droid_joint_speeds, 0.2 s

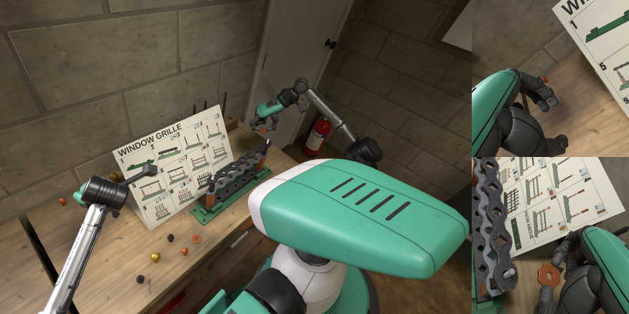R joints 77 81 -37 101 111 -86 -29, 483 -351 204, -3 1 -100, 62 78 -1, 15, tips 17 25 107, 17 67 108, 6 44 63, -10 43 56, -22 42 51. L joints 127 69 -90 119 79 -79 50, 523 235 213, 1 -2 -100, -100 1 -1, 39, tips 15 -20 124, 24 -74 126, 7 -74 125, -10 -40 66, -21 -39 59. Torso joints 158. Base. Camera 98 322 815, 41 -57 -71, -71 -69 15

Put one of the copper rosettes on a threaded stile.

[-0.15, 0.63, 0.07, 0.63, 0.29, 0.34, 0.43, 0.99, 0.000, 0.000, 0.000, 0.000, 0.000, 0.000, 0.000, 0.000, 0.000, 0.000, 0.000, 0.000, 0.000, 0.000, 0.000, 0.00, -0.01, 0.00, -0.01, 0.00, 0.00, 0.00, 0.59, 0.000, 0.000, 0.000, 0.000, 0.000, 0.000, 0.000, 0.000, 0.000, 0.000, 0.000, 0.000, 0.000, 0.000, 0.000, 0.000, 0.000, 0.000, 0.00]
